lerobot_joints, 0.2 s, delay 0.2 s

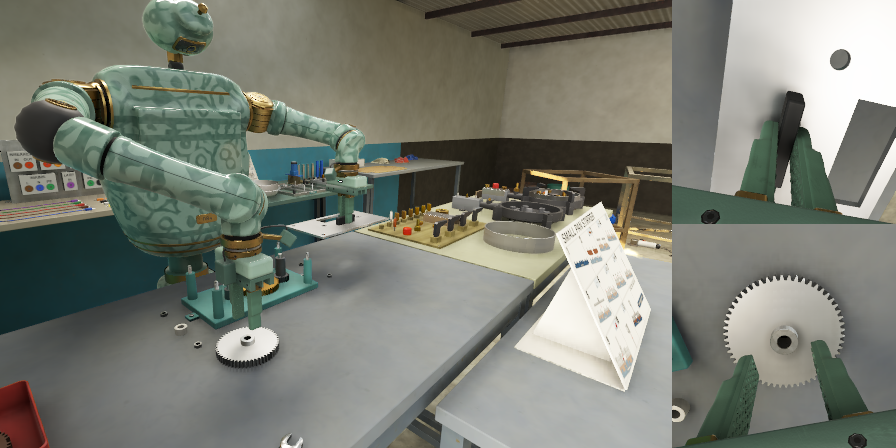R joints 88 24 -108 74 -114 81 -59, 538 -149 66, 0 0 -100, 100 -3 0, 42. L joints 66 61 -70 119 111 -111 0, 399 282 143, 0 0 -100, -100 3 0, 11. Torso joints 368. Base. Camera 1049 -484 399, -64 72 -26, 74 67 1
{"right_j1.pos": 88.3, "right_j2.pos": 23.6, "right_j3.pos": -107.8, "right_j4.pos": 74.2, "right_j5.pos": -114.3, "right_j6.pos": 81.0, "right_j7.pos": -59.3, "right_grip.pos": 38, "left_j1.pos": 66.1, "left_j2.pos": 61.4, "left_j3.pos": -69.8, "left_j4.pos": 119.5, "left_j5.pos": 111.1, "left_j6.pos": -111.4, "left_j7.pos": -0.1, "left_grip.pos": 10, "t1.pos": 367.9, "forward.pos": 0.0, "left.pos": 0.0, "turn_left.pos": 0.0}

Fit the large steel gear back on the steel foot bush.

{"right_j1.pos": 87.5, "right_j2.pos": 23.3, "right_j3.pos": -107.8, "right_j4.pos": 73.7, "right_j5.pos": -114.6, "right_j6.pos": 80.2, "right_j7.pos": -59.0, "right_grip.pos": 38, "left_j1.pos": 66.4, "left_j2.pos": 61.4, "left_j3.pos": -69.8, "left_j4.pos": 119.5, "left_j5.pos": 111.6, "left_j6.pos": -111.8, "left_j7.pos": 0.1, "left_grip.pos": 0, "t1.pos": 368.0, "forward.pos": 0.1, "left.pos": 0.0, "turn_left.pos": 0.0}
